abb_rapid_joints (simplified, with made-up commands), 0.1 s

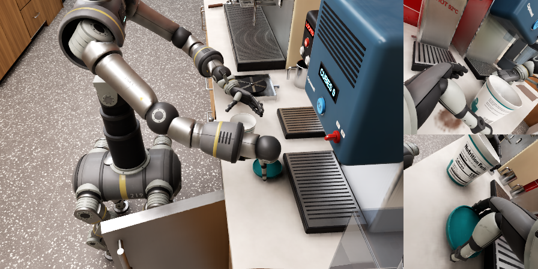R joints 52 41 -29 41 87 -84 -99, 593 -411 923, 10 0 -99, 22 98 2, 81, tips 14 -12 102, 18 92 103, 3 92 104, -11 89 102, -24 85 87. L joints 53 13 -77 80 -139 11 -90, 546 -202 991, -16 -93 -33, -99 17 1, 81, tips 13 22 97, 18 -99 99, 3 -101 98, -11 -102 96, -23 -95 80. Torso joints 313. Camera 392 -1170 1739, 0 75 -66, 100 -3 -4
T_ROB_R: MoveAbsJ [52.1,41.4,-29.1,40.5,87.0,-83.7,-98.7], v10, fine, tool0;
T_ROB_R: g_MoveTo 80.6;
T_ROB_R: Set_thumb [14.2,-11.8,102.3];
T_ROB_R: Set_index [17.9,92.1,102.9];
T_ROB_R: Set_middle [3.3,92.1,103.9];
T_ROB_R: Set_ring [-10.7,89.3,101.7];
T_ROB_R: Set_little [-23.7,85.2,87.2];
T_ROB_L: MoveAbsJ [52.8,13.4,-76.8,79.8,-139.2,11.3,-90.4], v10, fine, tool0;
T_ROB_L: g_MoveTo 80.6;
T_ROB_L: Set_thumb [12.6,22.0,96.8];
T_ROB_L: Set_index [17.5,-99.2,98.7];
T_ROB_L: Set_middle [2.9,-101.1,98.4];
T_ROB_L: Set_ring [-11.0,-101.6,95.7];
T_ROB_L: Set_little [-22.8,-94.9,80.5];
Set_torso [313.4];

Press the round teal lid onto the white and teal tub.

T_ROB_R: MoveAbsJ [52.5,42.1,-27.1,40.6,89.5,-86.1,-96.8], v100, fine, tool0;
T_ROB_R: g_MoveTo 76.5;
T_ROB_R: Set_thumb [11.0,-1.9,104.2];
T_ROB_R: Set_index [16.9,83.6,106.1];
T_ROB_R: Set_middle [3.9,87.4,104.7];
T_ROB_R: Set_ring [-10.5,85.9,102.7];
T_ROB_R: Set_little [-23.7,85.9,86.3];
T_ROB_L: MoveAbsJ [54.5,13.5,-77.4,80.4,-136.8,12.7,-89.2], v80, fine, tool0;
T_ROB_L: Set_thumb [12.6,23.1,95.9];
T_ROB_L: Set_index [17.5,-101.3,96.5];
T_ROB_L: Set_middle [2.9,-102.3,97.6];
T_ROB_L: Set_ring [-11.0,-102.7,95.0];
T_ROB_L: Set_little [-23.3,-97.5,77.9];
